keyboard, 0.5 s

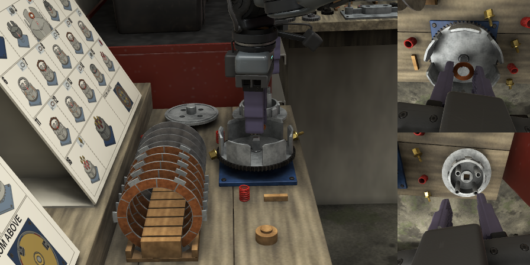R 113 348 1119, 0 100 0, -21 0 98, 40. L 75 382 921, 0 100 0, 21 0 98, 31. Base. Camera 468, -2 40 92, 100 5 0

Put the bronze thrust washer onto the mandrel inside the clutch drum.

L> a1 f26 x3
